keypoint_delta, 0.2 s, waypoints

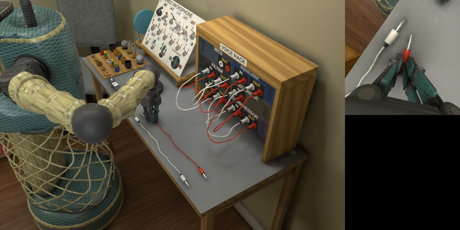R -121 1008 1177, -2 100 1, 58 0 82, 13. Camera 1827, -2 65 76, 100 3 0

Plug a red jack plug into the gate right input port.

R503484499506499509492500489
